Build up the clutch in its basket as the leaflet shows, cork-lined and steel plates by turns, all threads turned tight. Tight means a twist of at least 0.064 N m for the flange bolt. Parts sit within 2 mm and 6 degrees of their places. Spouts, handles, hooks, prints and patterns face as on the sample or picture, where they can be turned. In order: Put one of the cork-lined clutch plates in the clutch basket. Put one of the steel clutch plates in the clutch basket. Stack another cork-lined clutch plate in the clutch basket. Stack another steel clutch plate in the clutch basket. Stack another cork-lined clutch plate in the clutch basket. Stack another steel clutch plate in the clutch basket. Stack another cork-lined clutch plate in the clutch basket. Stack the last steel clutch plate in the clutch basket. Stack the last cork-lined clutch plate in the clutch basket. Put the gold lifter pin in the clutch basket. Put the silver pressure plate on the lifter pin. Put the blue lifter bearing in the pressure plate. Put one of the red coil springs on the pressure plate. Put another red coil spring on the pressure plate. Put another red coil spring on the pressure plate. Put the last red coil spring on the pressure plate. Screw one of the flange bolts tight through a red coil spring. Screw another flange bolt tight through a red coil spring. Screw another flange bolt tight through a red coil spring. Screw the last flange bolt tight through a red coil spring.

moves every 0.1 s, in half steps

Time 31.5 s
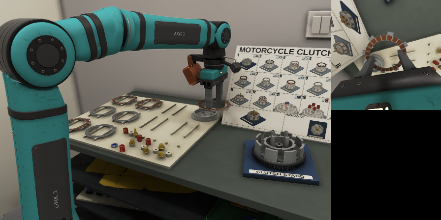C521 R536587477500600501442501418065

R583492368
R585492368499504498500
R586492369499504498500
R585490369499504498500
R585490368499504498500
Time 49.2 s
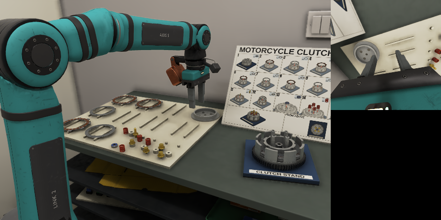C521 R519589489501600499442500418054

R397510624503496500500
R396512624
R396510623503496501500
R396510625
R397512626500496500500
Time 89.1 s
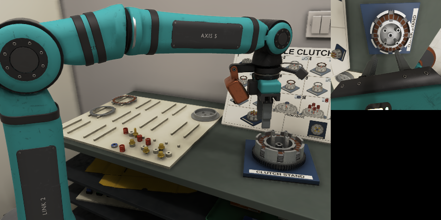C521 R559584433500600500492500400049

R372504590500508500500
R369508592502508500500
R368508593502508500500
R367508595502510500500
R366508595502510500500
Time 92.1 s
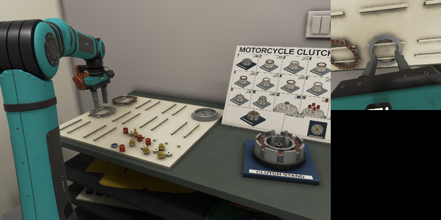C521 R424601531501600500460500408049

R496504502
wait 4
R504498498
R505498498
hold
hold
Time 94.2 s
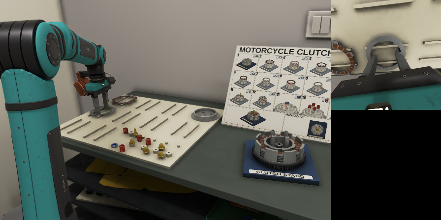C521 R424607532500600500460500409059

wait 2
R499496498
R499484498
R501470497
R501458497
R501456497
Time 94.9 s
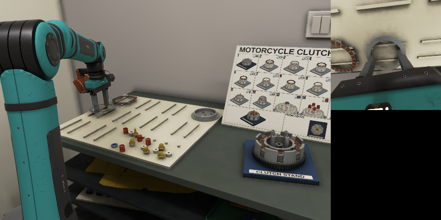C521 R424603532501600500460500409059

R501468497
hold
hold
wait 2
R511484491
R524472481
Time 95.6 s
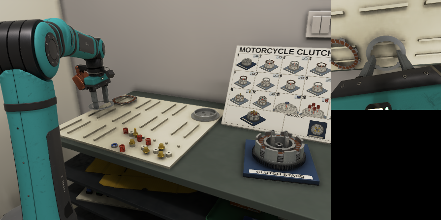C521 R424600531501600500460500408059

R553450461
R577438442500498500500
R602436424
R616446412500496500500
R625462406500496500500
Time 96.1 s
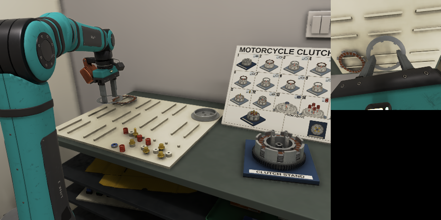C521 R438591521500600500461500408059

R628476404500496500500
R630486402
R632492402499496498500
R633492402
R632492401499496498500
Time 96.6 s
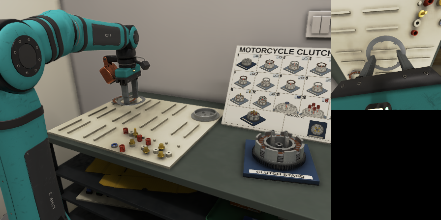C521 R463588504500600500463500407059

R631492402
R633494400499496498500
R631494402499496498500
R633494401499496498500
R632492401499496498500
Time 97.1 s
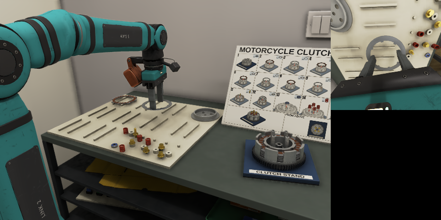C521 R488587485500600501465500406059

R632492400
R632494401499496498500
R632494401
R633494402499496498500
R633494401
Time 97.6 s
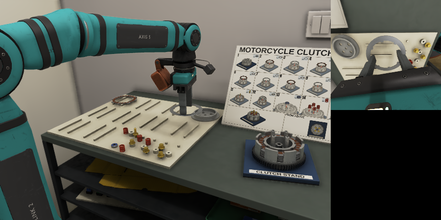C521 R513586467500600501467501405059

R633494401499496498500
R632494403
R632492403499496498500
R632494402
R632494400497496499500
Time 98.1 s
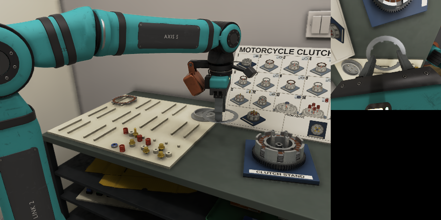C521 R538585449500600501470501405059

R632492401
R633494402497496499500
R629494404
R618498412499496498500
R599504425
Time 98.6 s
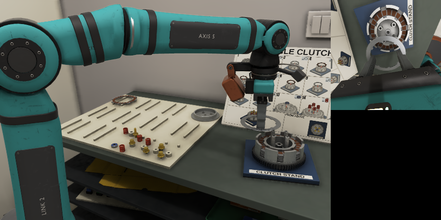C521 R562584431500600501472501404059

R570514448
R541522469
R519520486
hold
hold
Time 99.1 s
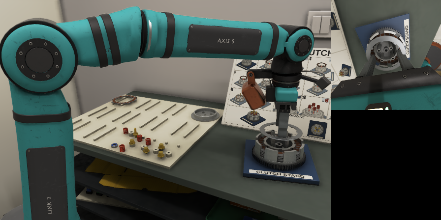C521 R571587425500600501473501404059

hold
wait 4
R494496500
hold
hold
hold
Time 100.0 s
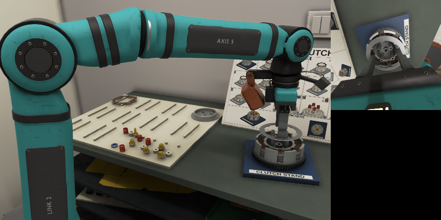C521 R571588425501600501473501404059

hold
R498498499
R498502499
R498504499
R498508499
R498510499
R498512499
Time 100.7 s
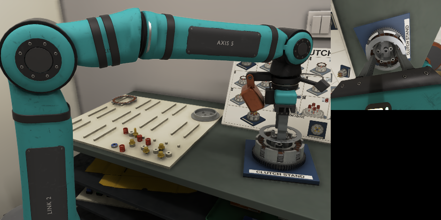C521 R571589425501600501473501404059

R498512499
R498512501
R498512501
R498512501
R498512499
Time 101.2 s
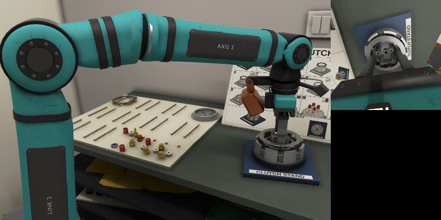C521 R571592425501600501473501404059

R498512499
R498512499
R498512499
R498510499
hold
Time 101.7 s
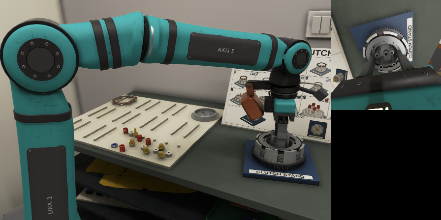C521 R571595425501600501473501404059

hold
hold
hold
R498498499500500500492
hold
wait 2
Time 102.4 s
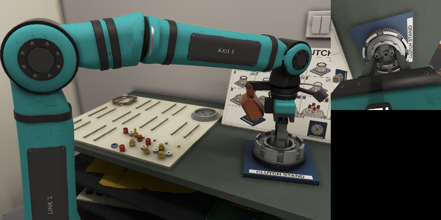C521 R571595425500600500473501404051

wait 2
R498480499500500500503
R498462501
R493436504
R483424515
R460436541500502500500
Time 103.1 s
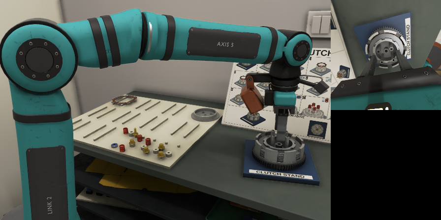C521 R570588425500600500473500404054

R434458567500504500500
R412482592500506500500
R399496605500506500500
R394504611500506500500
R391506614500506500500
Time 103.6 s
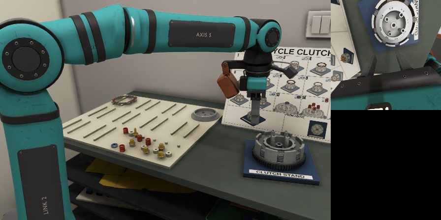C521 R556584441501600500469500405054

R391508613501506502500
R390508614503506501500
R390508613503506501500
R389506615502506499500
R390508616500508500500
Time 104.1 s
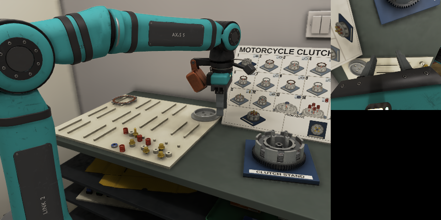C521 R536586463501600500466500406054

R391508615
R392508616501508502500
R391508616503506501500
R389508615503506501500
R389508615503506501500
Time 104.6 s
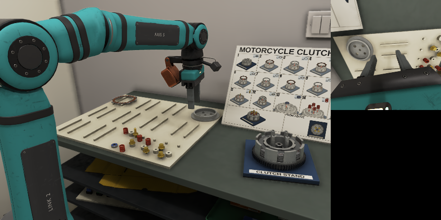C521 R516588485501600500461500408054

R389508614501506502500
R390508614501508502500
R391510615
R392508616503508501500
R391508617503506501500
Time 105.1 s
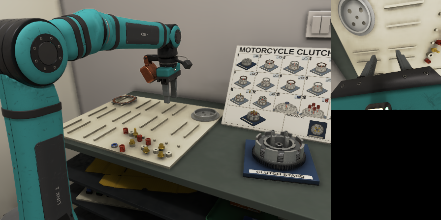C521 R496589506500600499457500410054

R391508616503508501500
R391508615
R392510616501506502500
R391508616500506500500
R391510617500508500500
